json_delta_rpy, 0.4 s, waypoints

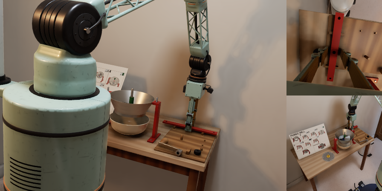R 844 -233 31, 0 0 -100, -100 0 0, 55. Camera -732 -500 623, 91 31 -28, 35 -93 11

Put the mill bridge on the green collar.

{"arm": {"position": {"x": -0.1, "y": -0.1, "z": -0.1}, "rotation": {"roll": -0.1, "pitch": -0.2, "yaw": 0.0}, "grip": 0.09}}
